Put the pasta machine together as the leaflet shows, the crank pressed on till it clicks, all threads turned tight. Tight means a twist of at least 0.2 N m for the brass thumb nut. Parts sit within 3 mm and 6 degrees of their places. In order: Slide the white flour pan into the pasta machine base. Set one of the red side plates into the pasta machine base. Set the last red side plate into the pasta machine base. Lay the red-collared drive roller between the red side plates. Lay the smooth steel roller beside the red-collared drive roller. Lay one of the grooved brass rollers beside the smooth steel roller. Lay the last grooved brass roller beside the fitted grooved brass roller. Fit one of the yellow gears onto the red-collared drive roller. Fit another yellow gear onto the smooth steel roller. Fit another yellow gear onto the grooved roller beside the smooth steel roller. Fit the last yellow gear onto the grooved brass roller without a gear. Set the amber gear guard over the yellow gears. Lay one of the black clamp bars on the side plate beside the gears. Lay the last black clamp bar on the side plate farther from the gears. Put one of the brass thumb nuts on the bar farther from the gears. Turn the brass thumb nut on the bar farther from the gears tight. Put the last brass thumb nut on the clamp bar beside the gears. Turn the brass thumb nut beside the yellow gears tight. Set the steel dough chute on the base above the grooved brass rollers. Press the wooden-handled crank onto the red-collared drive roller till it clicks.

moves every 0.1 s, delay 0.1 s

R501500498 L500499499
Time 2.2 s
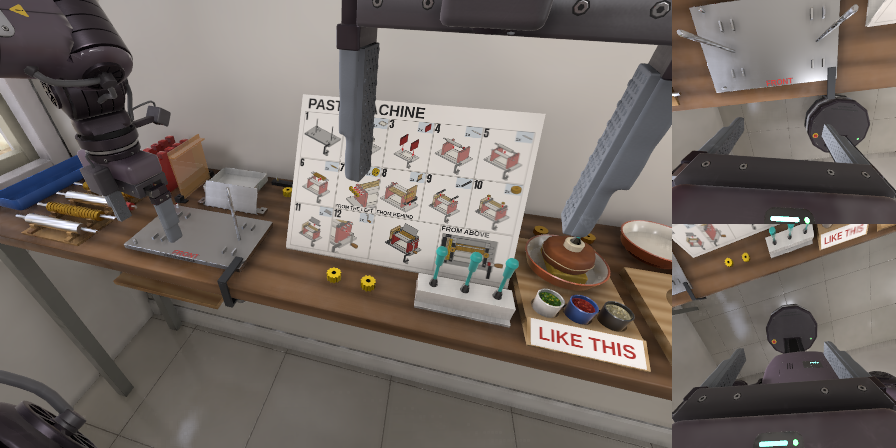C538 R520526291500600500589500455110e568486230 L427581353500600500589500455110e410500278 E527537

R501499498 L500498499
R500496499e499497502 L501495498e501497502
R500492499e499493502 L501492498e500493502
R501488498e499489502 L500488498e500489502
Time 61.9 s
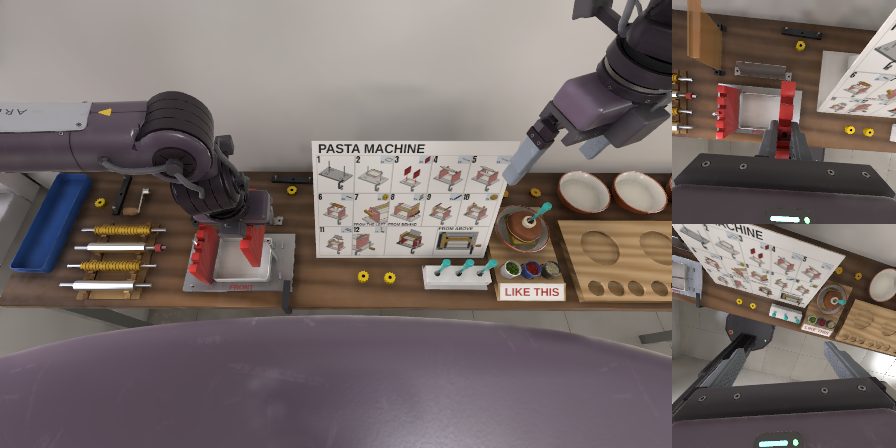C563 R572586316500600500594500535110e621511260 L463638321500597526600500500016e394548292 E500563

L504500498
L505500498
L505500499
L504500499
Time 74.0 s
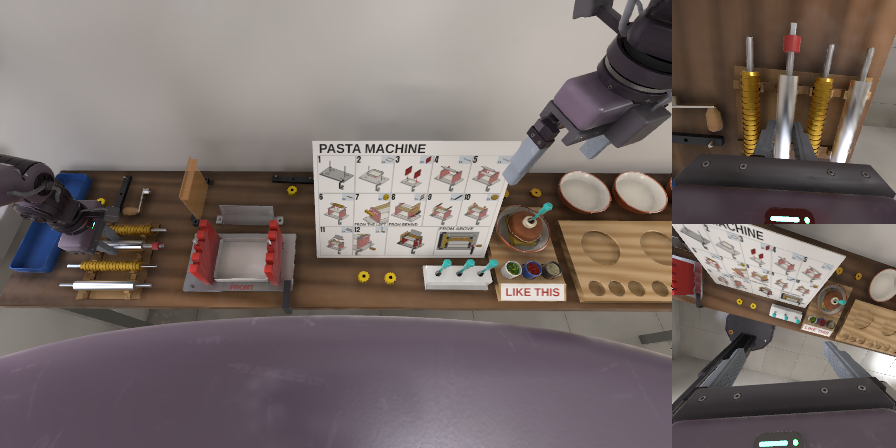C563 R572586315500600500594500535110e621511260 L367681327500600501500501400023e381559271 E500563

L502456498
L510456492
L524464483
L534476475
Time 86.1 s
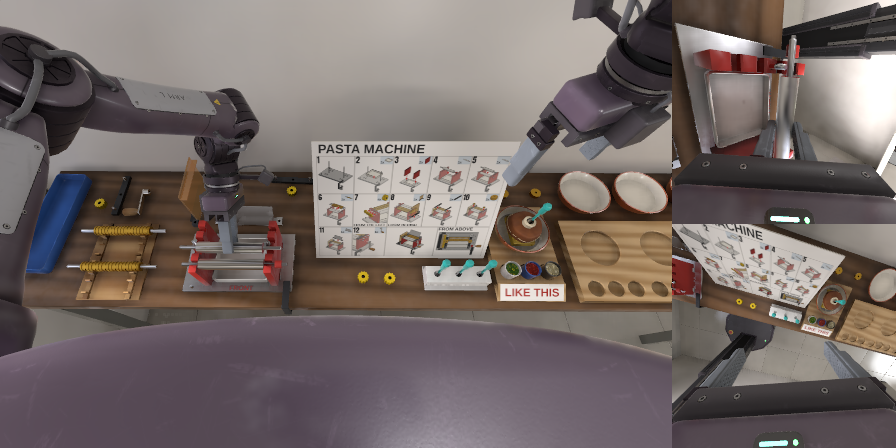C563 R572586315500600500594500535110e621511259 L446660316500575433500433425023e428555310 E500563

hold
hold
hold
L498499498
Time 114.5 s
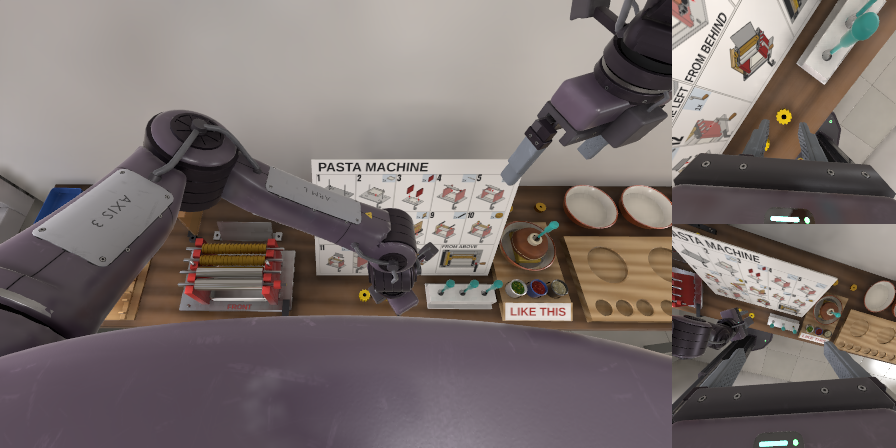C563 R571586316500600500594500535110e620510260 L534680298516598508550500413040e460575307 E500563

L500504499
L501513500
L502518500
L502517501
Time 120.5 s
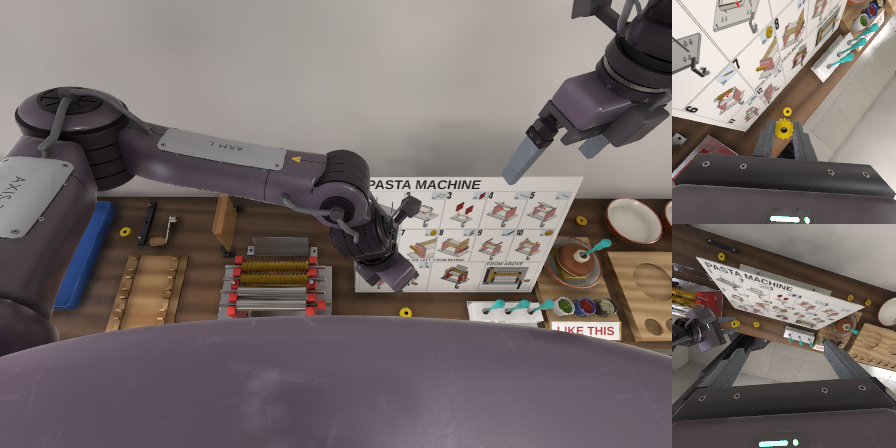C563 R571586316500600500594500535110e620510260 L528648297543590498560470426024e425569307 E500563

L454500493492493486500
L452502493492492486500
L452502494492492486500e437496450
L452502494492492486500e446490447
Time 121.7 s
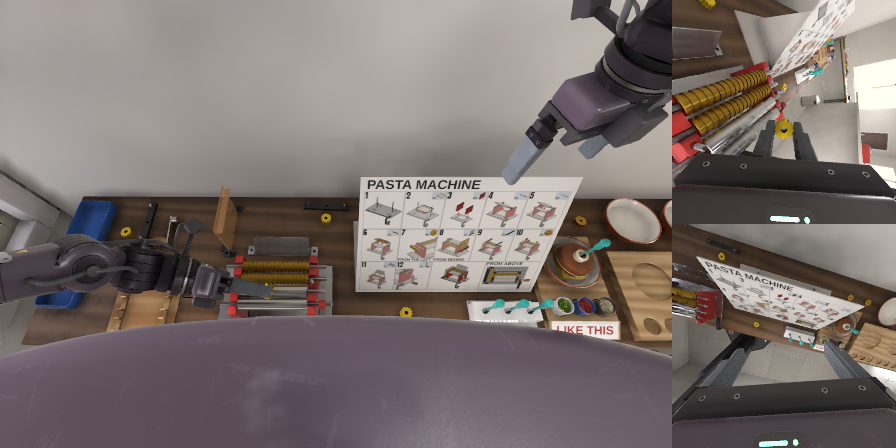C563 R572586316500600500594500535110e621511261 L466650290590544498541415468024e373559250 E500563

L453500495492493486500
L452500496492492486500
L453501496492492486500
L456503496492492486500
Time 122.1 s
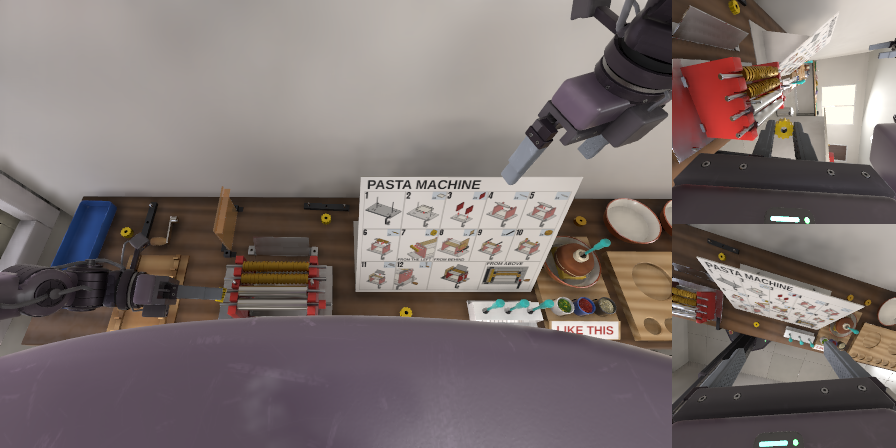C563 R572586316500600500594500535110e621511261 L444651289597524505525405483024e373558246 E500563

L470508498493494488500
L483513498495495491500
L490515499495495492500e509535503
L497521500495495491500
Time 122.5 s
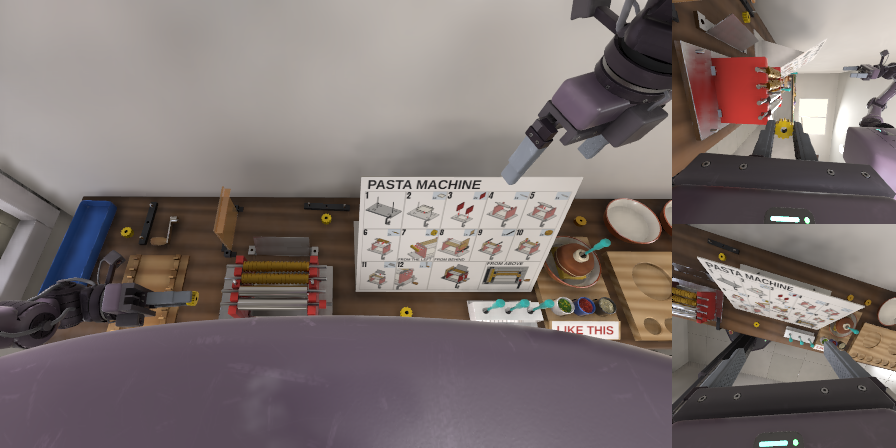C563 R572586316500600500594500535110e621511261 L433656288599510511511401494024e375569247 E500563

L506528500495495490500
L513525498495494492500
L520512499
L518502500
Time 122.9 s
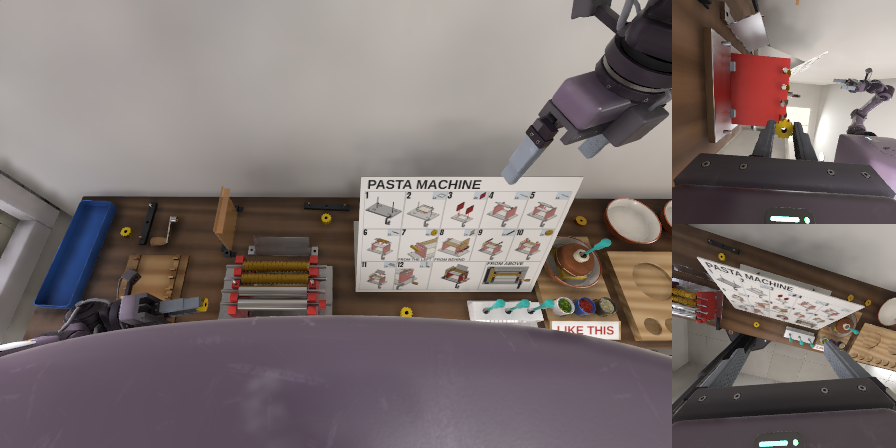C563 R572586316500600500594500535110e621510261 L438665288598500518500400500024e382585244 E500563

L509499500
hold
hold
hold
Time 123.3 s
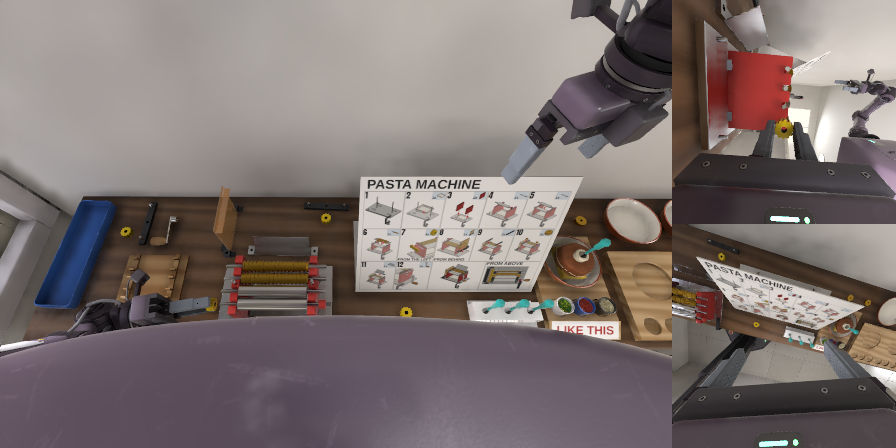C563 R572586316500600500594500535110e621510261 L440665288598500517500400500024e381585245 E500563

L504500500
L507501501
L506501501
hold
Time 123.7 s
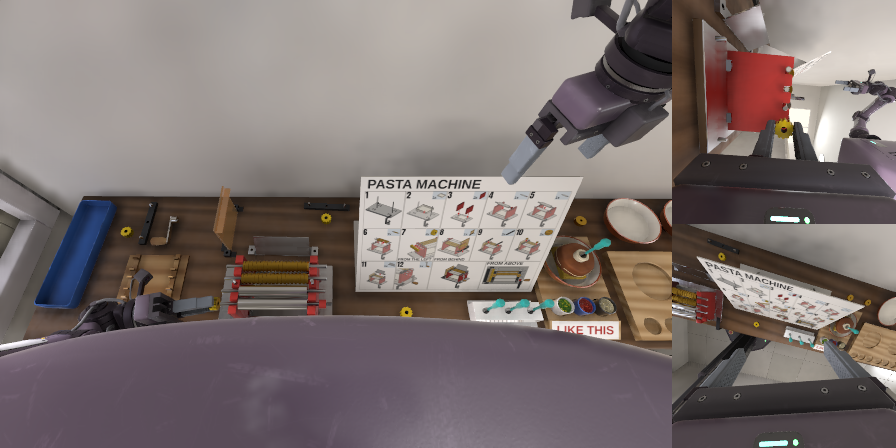C563 R572586316500600500594500535110e621510261 L442666289598500517500400500024e382585246 E500563

hold
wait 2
L503499499
L505499499
L505499499
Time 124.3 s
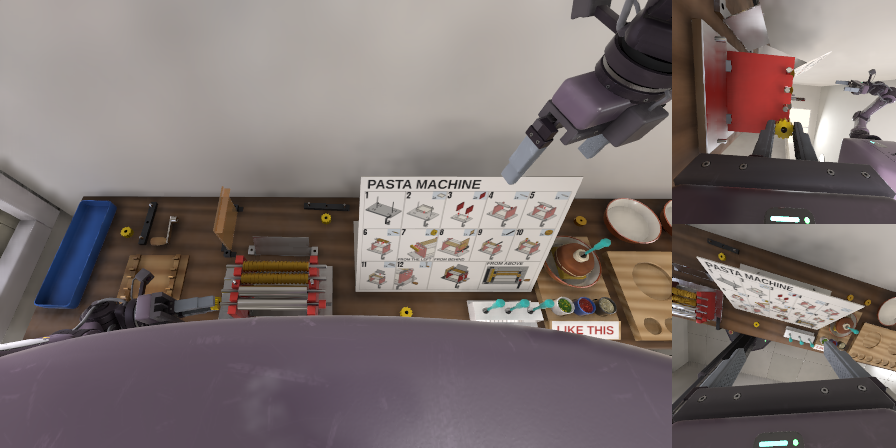C563 R572586316500600500594500535110e621510261 L443666289598500517500400500024e382585246 E500563

L505499499
L506499499
L501499499
hold
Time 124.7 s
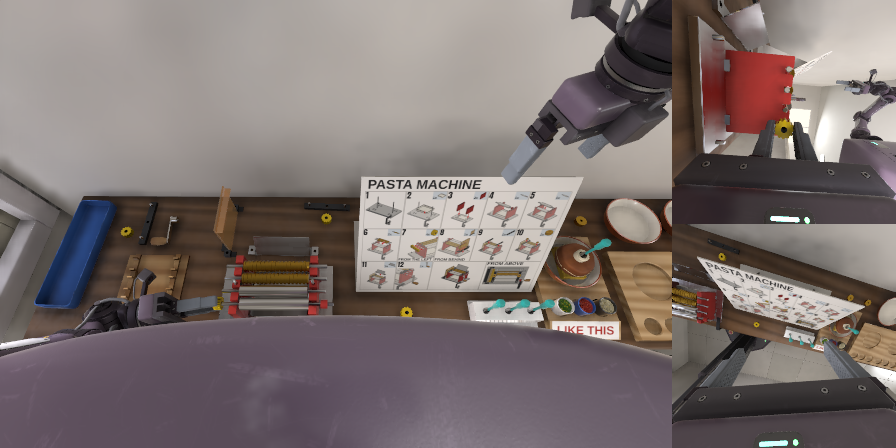C563 R572586316500600500594500535110e621510261 L444666289598500518500400500024e382585246 E500563

hold
hold
hold
hold
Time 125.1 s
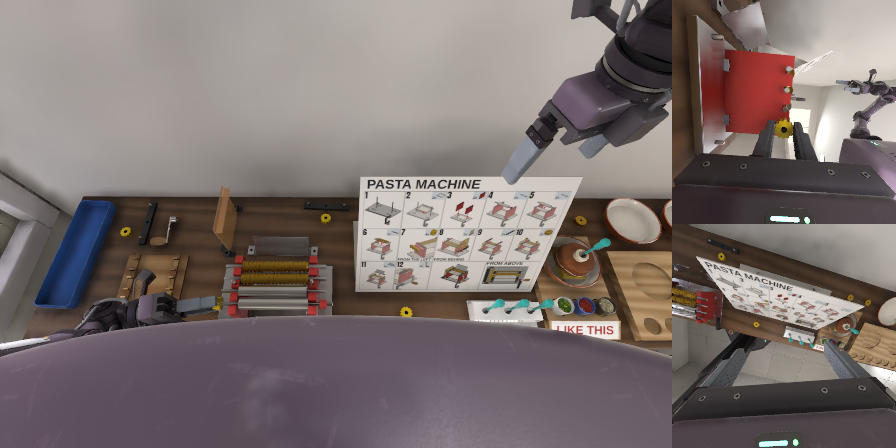C563 R572586316500600500594500535110e621510261 L443666289598500517500400500024e381585246 E500563

hold
L501500500
L501501501
L501500500
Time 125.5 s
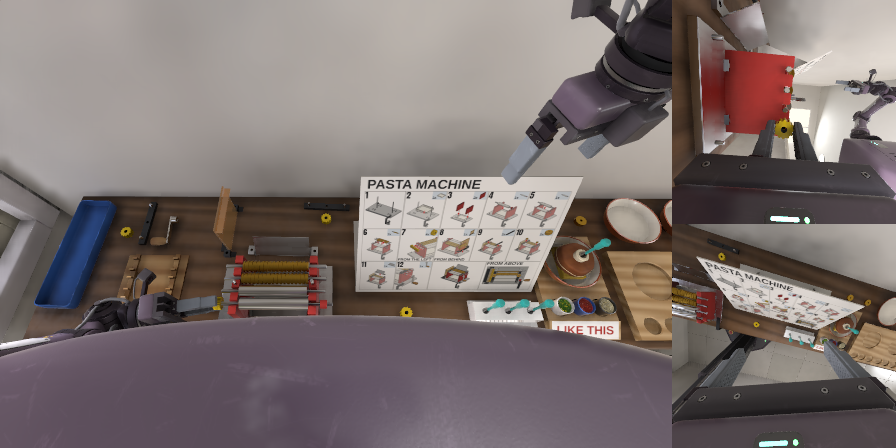C563 R572586316500600500594500535110e621510261 L443666289598500517500400500024e382585246 E500563

L501500497
L502499495
L501498498
L501497501
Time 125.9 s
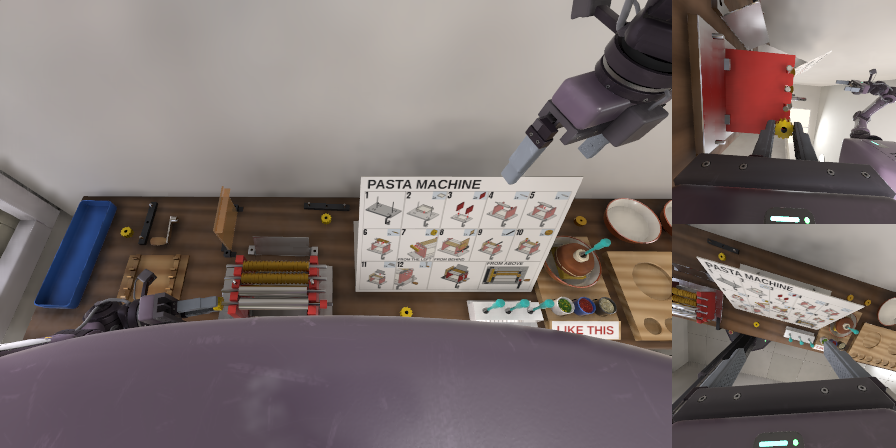C563 R572586316500600500594500535110e621510261 L443666288598500518500400500024e382585246 E500563

L501498502
L501501500
L501503499
L501500498
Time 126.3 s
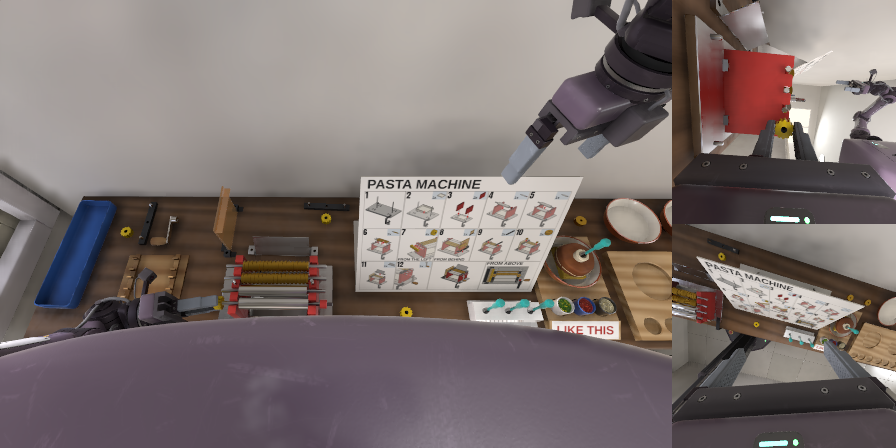C563 R572586316500600500594500535110e621510261 L444666289598500517500400500024e382585246 E500563

L501498496500499500500
L501497497
L501499500
L502500500
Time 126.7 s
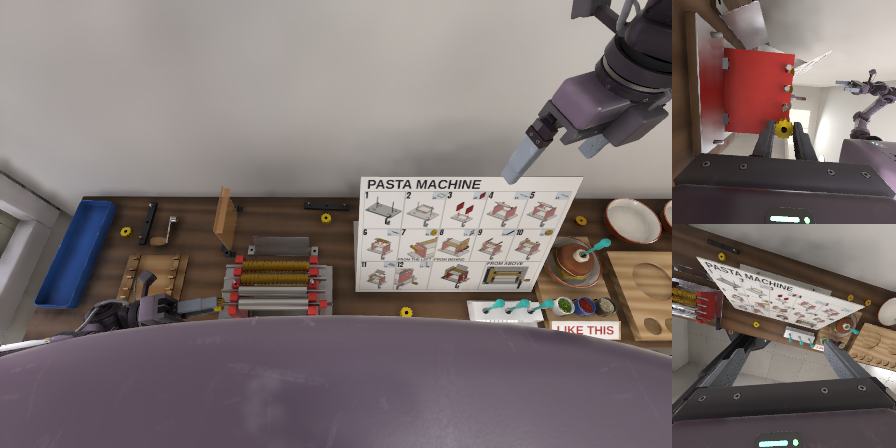C563 R572586316500600500594500535110e621510261 L444665289598500518500400500024e382585246 E500563

L504500500
L506500499
L506500499
L505499499
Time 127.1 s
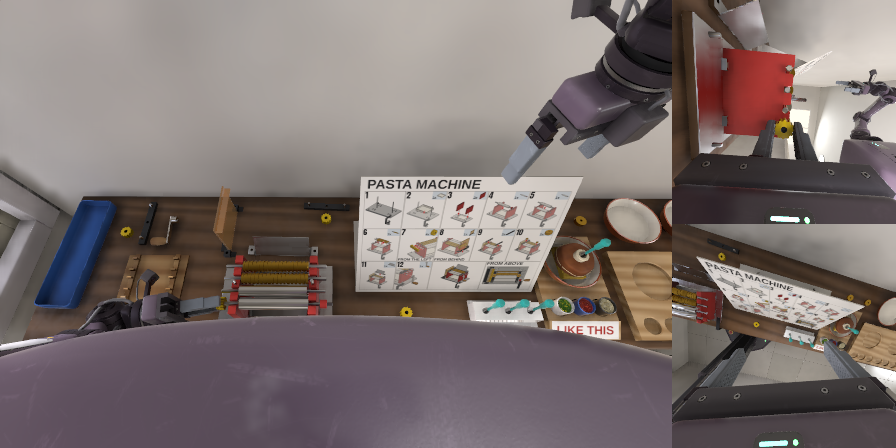C563 R572586316500600500594500535110e621510261 L445666289598500518500400500024e382585246 E500563

L505499499
L505499499
L505499499
L504500499
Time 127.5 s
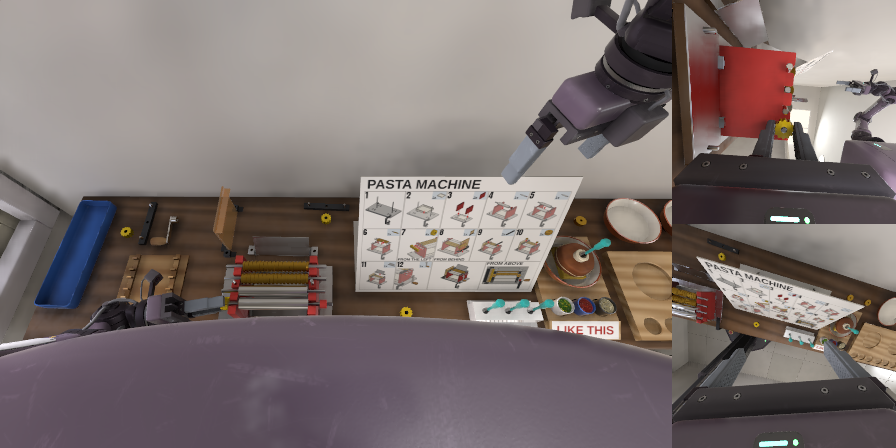C563 R572586316500600500594500535110e621510261 L447666289598500518500400500024e382585247 E500563

hold
L503499499
L503499499
hold
L503499499500500500512
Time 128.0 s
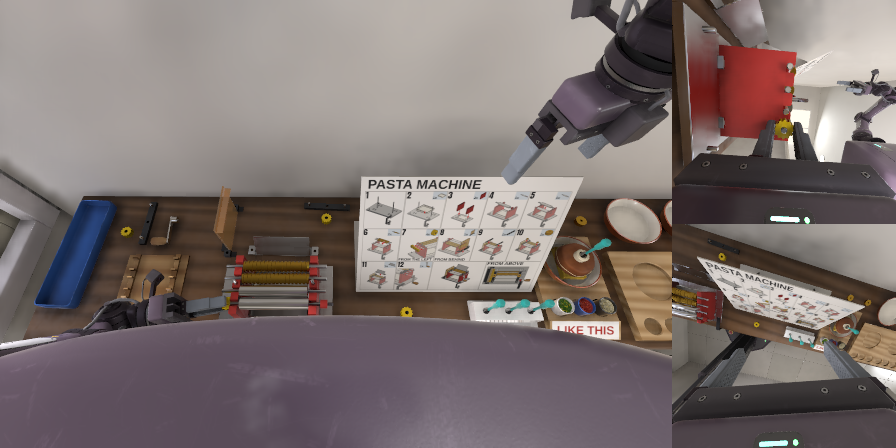C563 R572586316500600500594500535110e621510261 L448666289598500518500400500024e382585247 E500563

hold
hold
hold
hold
hold
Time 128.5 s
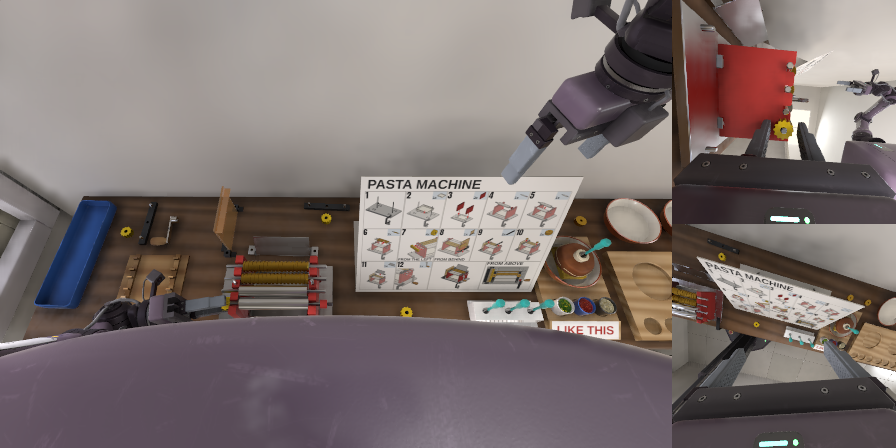C563 R572586316500600500594500535110e621510261 L448666289598500518500400500036e382585247 E500563

L495499499
L486499499
L482494499501502502504
L485483499503503504500
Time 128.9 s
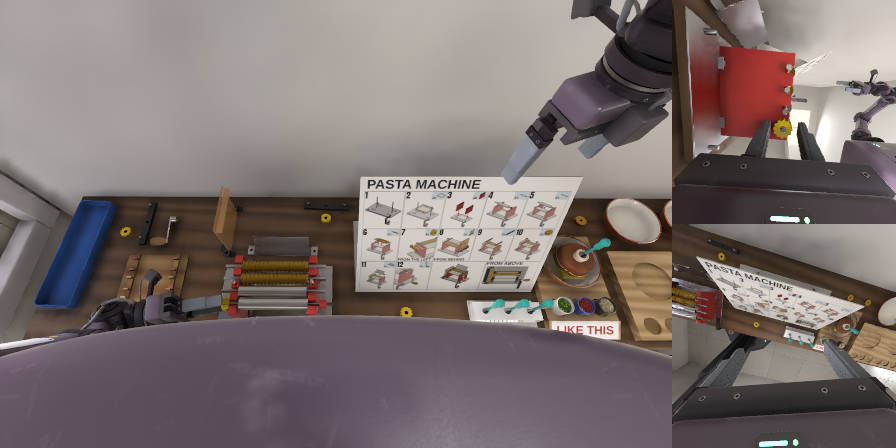C563 R572586316500600500594500535110e621510261 L444665289598501518501400500036e381583246 E500563

L492473499505504507500
L499467497506506511500
L508467495507507512500e485448494
L520475490507507513500
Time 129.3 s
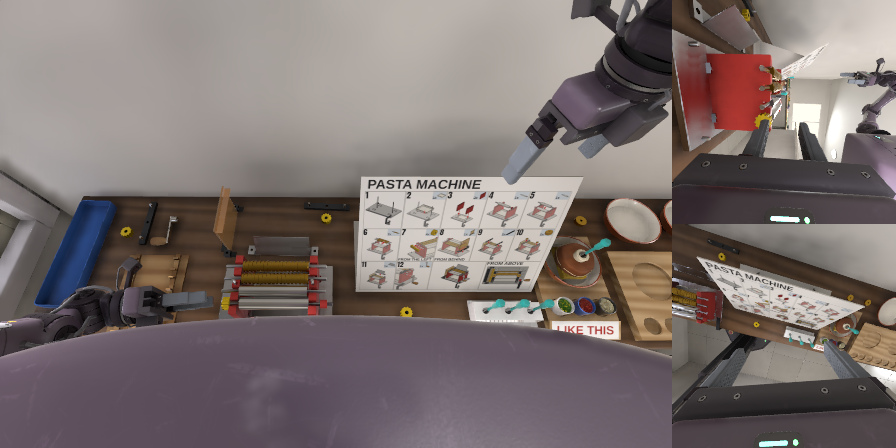C563 R572586316500600500594500535110e621510261 L442654289599512511513401492040e374562246 E500563

L531486485508509514500
L539497483508509514500
L544504482508508513500
L546505483508508513500
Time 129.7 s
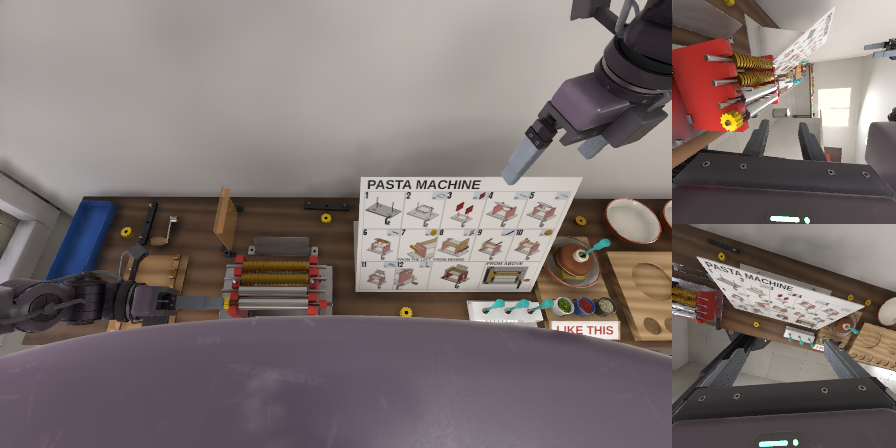C563 R572586316500600500594500535110e621511261 L454649284596529503529407480040e372556244 E500563

L546505483507508514500
L545506483507508514500
L546506482508508513500
L545505482508508513500e508520524
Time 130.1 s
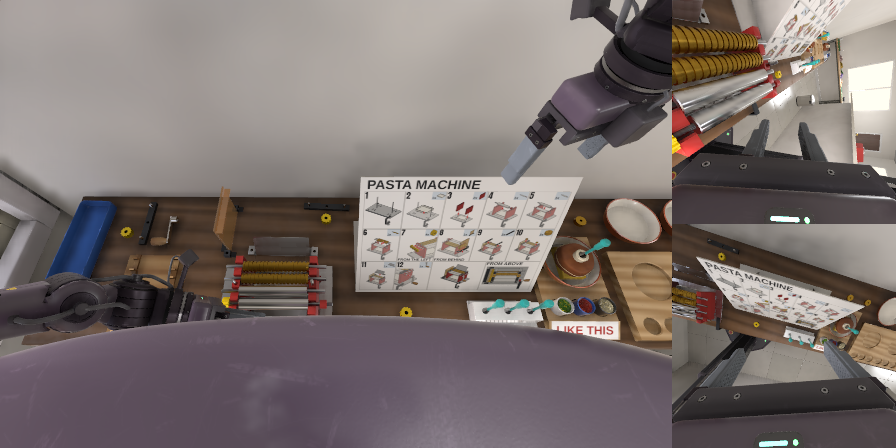C563 R572586316500600500594500535110e621511261 L476652275586551495545419463040e374562249 E500563

L545505486508507514500e512525531
L544505496508507514500e519530539
L544506504508508514500
L544505511508508514500
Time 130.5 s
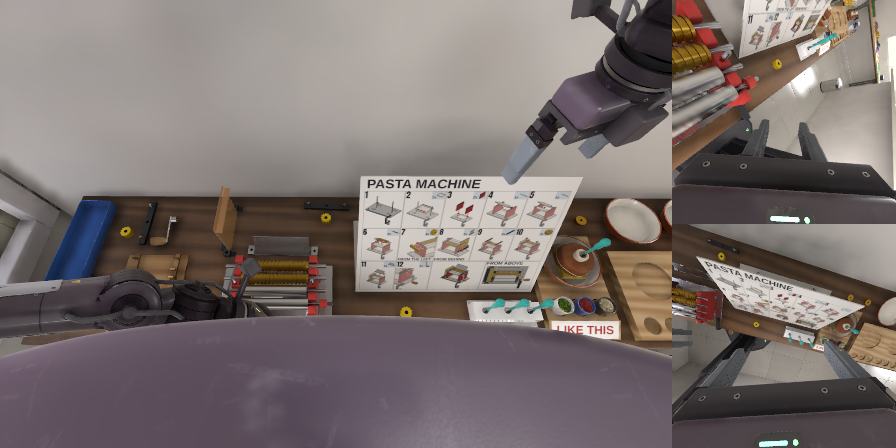C563 R572586316500600500594500535110e621510261 L497654272573568493555435448040e382574266 E500563

L544505514508507514500
L544505515508507514500e559523557
L544505515508508514500e568516555
L544504514508508513500e574509548
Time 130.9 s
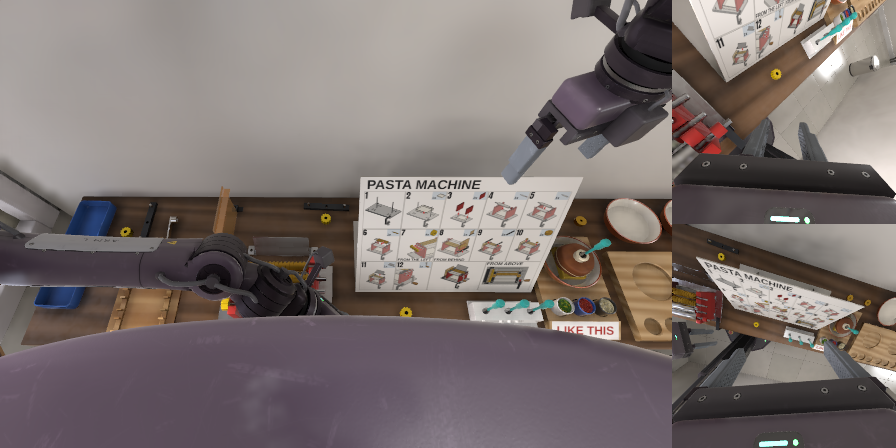C563 R572586316500600500594500535110e621510260 L516657278556582494560454434040e407585290 E500563

L544503514508507513500
L543504514508508514500
L538508512508508514500
L527518509508508513500
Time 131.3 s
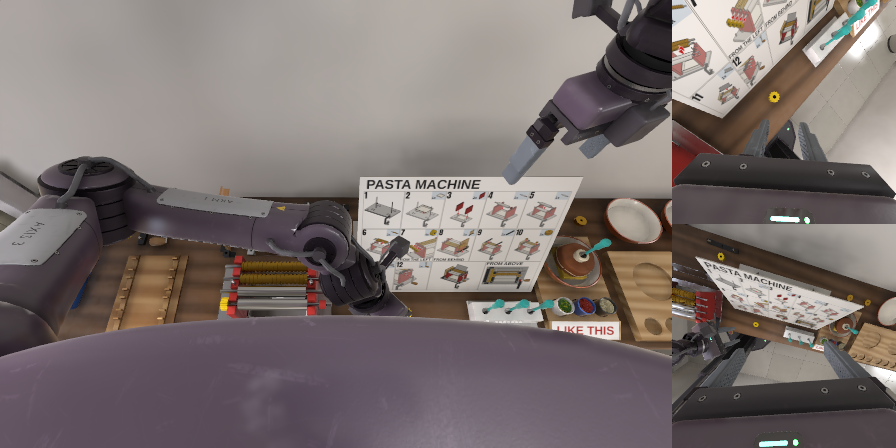C563 R571586316500600500594500535110e620510260 L535659285538593499559476423040e440585303 E500563

L515529505508508513500
L505537502508507512500e543502494
L499538501506506510500e533504492
L498530501504504506500
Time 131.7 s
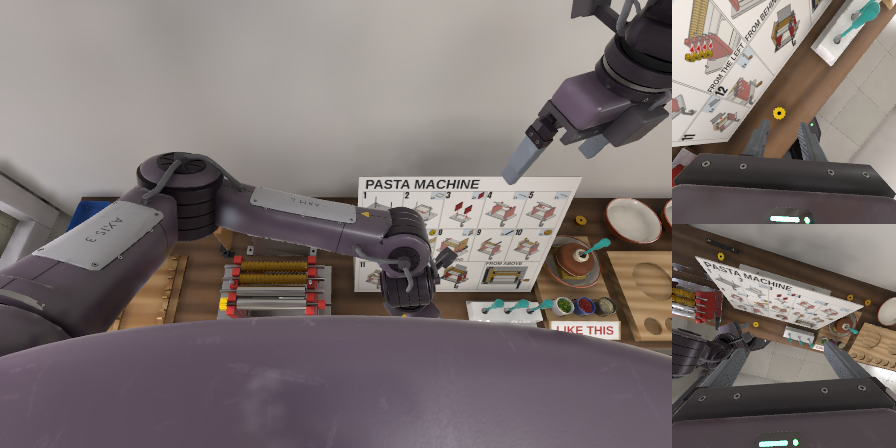C563 R571586316500600500594500535110e619510260 L541673288519598507552496415040e459587301 E500563

L499519500502502503500
hold
L499501499
hold
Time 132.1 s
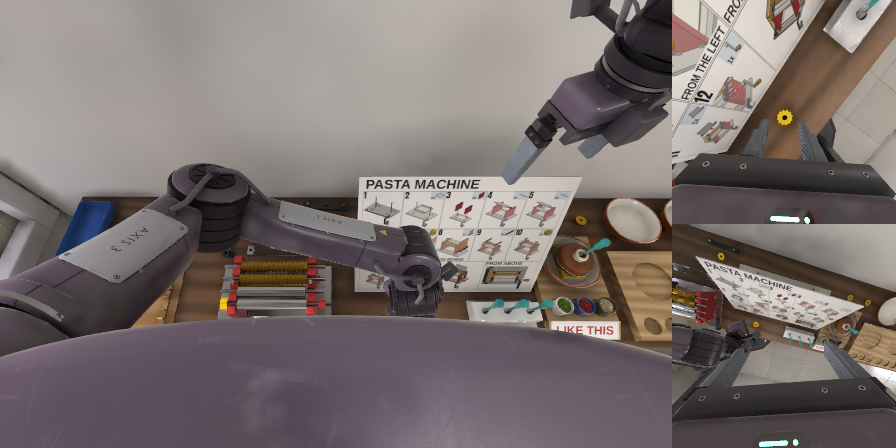C563 R571586316500600500594500535110e620510260 L541680289514599509550501413040e462588300 E500563

hold
L501508499
L503516499
L503517499500500499500
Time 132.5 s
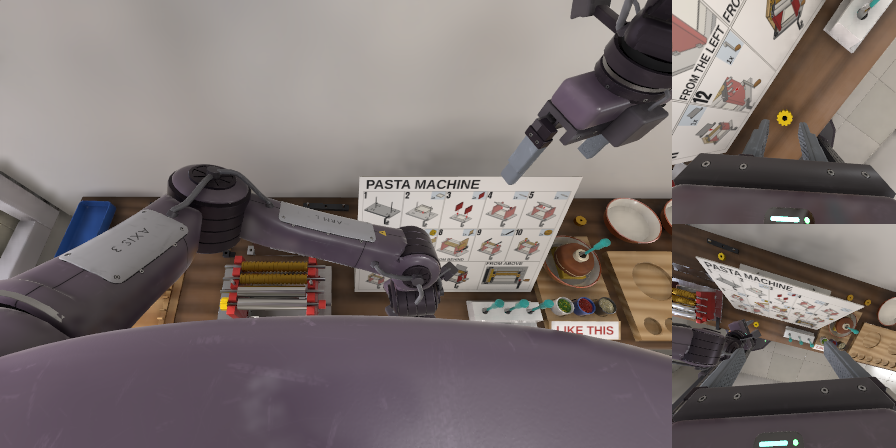C563 R571586316500600500594500535110e620510260 L541683289515599509550500414040e463590298 E500563

L502516500
L501513500
L500510500
L500505500
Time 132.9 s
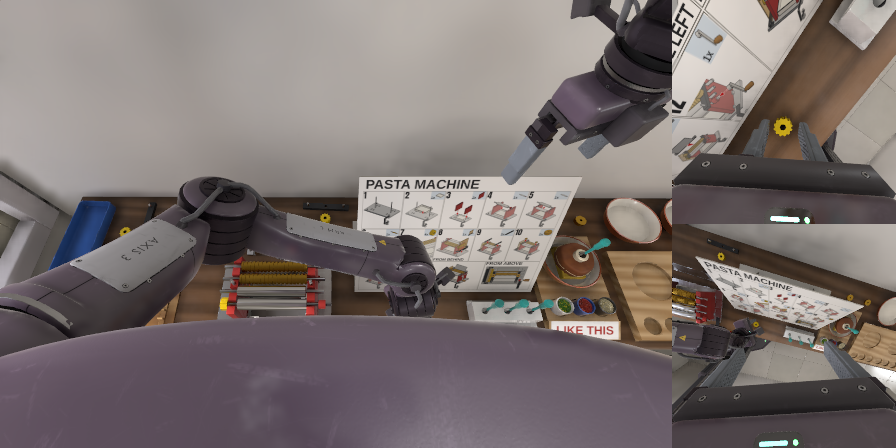C563 R571586316500600500594500535110e620510260 L543690289515598509550500413040e464592296 E500563

hold
hold
L499499499500500500460
hold
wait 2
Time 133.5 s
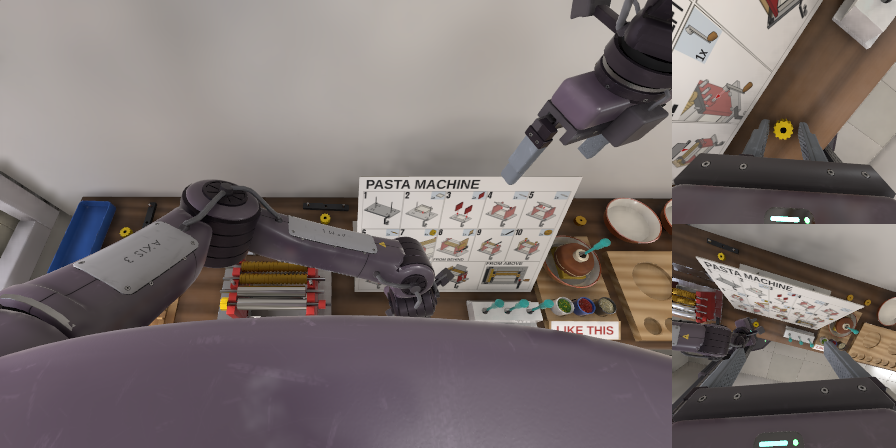C563 R571586316500600500594500535110e620510260 L543691289515598509550500413040e464592296 E500563

hold
hold
L499498499
L499491499
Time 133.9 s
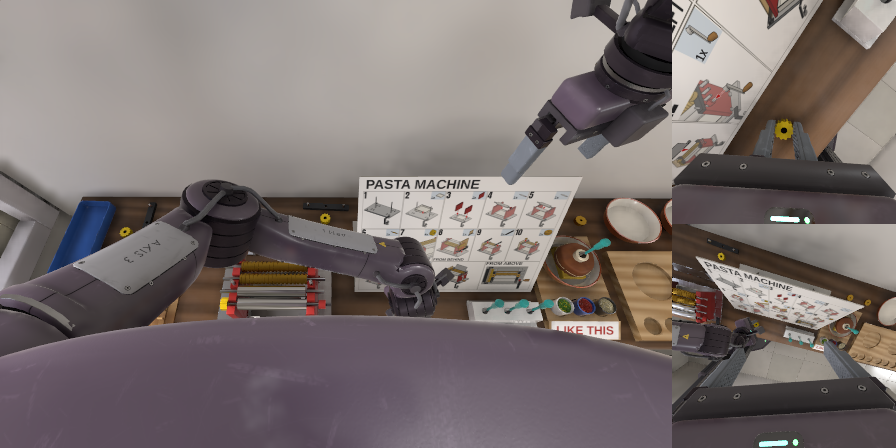C563 R571586316500600500594500535110e620510260 L543691289515598509550500413024e464592296 E500563

L497483499e498492506
L488477500e489489510
L478474501e477489513
L470472500498498497500e462489514
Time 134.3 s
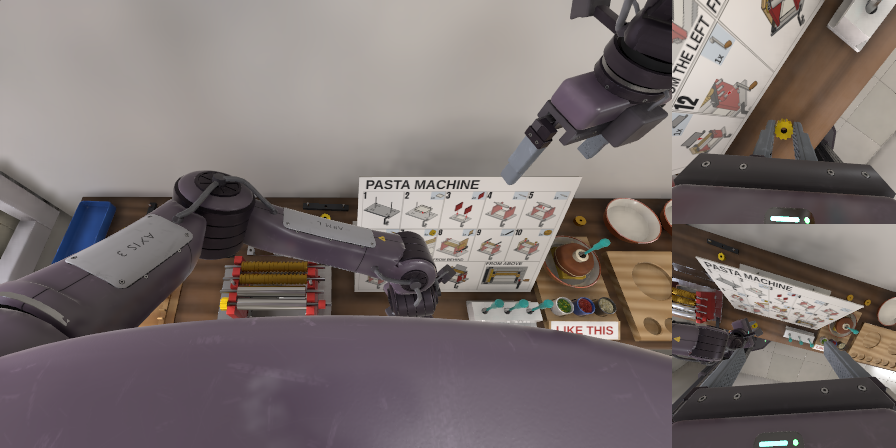C563 R571586316500600500594500535110e619510261 L539683289515598509550500413024e458588300 E500563

L466470500496496493500e449489512
L466470500494494489500e438489507
L467471499492492487500e433489499
L469470499491492486500
